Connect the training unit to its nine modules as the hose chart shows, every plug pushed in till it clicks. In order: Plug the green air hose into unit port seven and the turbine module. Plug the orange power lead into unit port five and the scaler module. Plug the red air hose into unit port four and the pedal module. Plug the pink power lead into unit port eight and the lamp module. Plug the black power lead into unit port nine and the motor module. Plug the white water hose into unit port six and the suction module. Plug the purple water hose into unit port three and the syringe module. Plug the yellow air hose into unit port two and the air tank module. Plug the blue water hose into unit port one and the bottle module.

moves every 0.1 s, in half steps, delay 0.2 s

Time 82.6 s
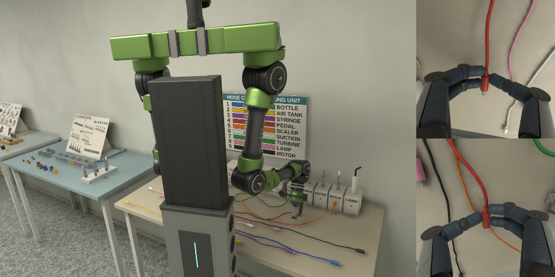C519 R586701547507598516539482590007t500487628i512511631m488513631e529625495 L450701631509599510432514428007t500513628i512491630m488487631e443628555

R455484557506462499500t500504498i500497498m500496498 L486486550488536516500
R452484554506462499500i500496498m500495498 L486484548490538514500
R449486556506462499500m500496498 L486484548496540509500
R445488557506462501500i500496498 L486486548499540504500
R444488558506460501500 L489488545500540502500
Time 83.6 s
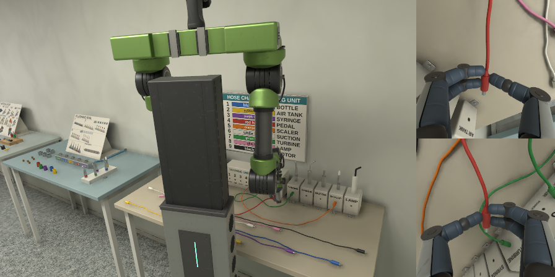C519 R564696574495597525480475595008t500487628i512512631m488513631e542627495 L445696652500600500402500480007t500513628i512491630m488487631e446625573

R444496560501458502500 L502496525500540500500
R444496560500458502500 L503496519500540500500
R442498560498458500500 L504498516500540500500
R440500559497460497500 L507500512502542500500
R439502557495460497500 L510502511502542500500
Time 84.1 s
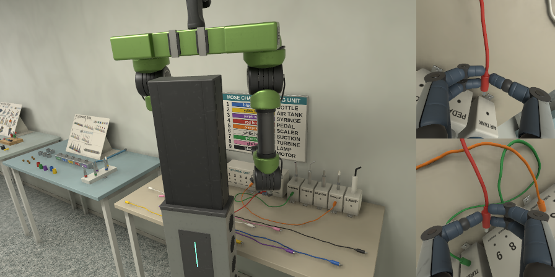C519 R552695588487597522452475584008t500487628i512512631m488513631e546628506 L445695659500600500401500512007t500513628i512491630m488487631e447625573

R439502555493460494500 L511502507500540500500
R440502553492460492500 L509502506500538500500
R442500554492462490500 L509502506500538498500
R446502553491464487500 L511504507500536498500
R454506553489468485500 L514506512500534500500
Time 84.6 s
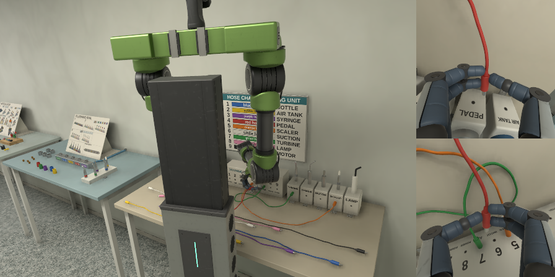C519 R539696600486598513429481568008t500487628i512512631m488513631e546628519 L447695661499600500408500539007t500513628i512491630m488487631e446626571

R470512554489472485500 L520512519500528500500
R489520555489480485500 L525520531502520500500
R504522550493488486500 L526522535502512499500
R513520538494494490500 L525520533
R515514524498498493500t500505497m500495497 L517512523
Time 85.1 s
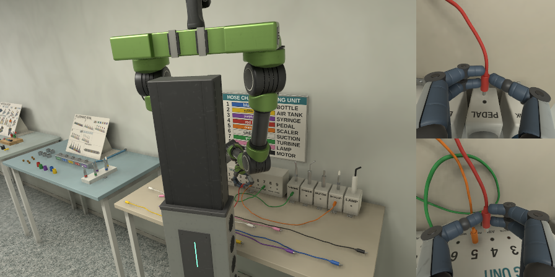C519 R531698612495600503414494550008t500487628i512512631m488513631e540625537 L451698665500600500420500560007t500513628i512491630m488487630e447625572

Rt500505498 L510506509
Rt500504498m500496498 L502500499500500500500
R500498498502500500500 L501498496
hold
hold
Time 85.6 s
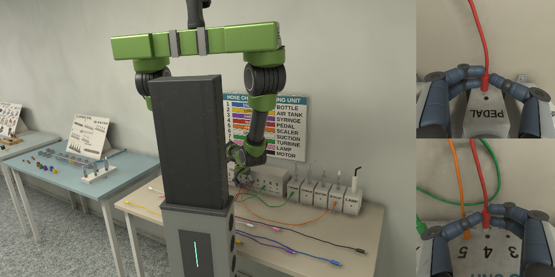C519 R533701618500600500412500548007t500487628i512512631m488513631e538622545 L454701670500600500421500562007t500513628i512491630m488487630e449624577

R502498507t500506497i500495497m500494497 L502500507502494500500t500491495i500507496m500508496
R505496514i500494497 L505500514504488499500
R508496516t500507496 L508498516502488499500i500508496
R511498515 L509498515t500491495
R511498513 L511498513m500509496
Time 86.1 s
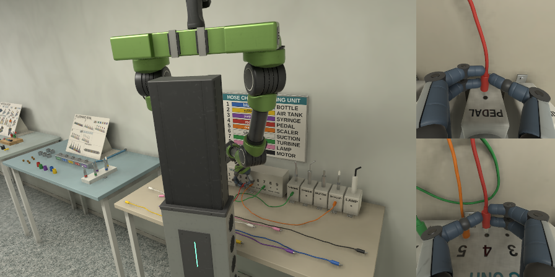C519 R533701620500600500412500548007t500488628i512511630m488513631e538622547 L454701671500600501419500558006t500512628i512491630m488487630e449623580

R511494515 L511496513
R512494517m500493497 L512494517
R516496520t500508495i500493496m500493496 L515494522
R519498525t500509495i500492496m500492496 L520496528
R521496532 L523496530
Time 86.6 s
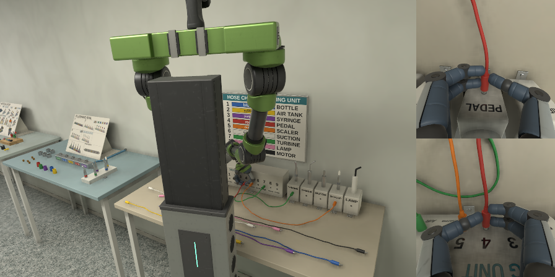C519 R535701622500600500412500548007t500488628i512512630m488512631e538620550 L456701674501600501417500556006t500512628i512491630m488487631e450621583

R520496530t500509495m500491495 L522494528
L519494525
R506502508 L511496515
R500502498 L502498500
R496504493 L497500495
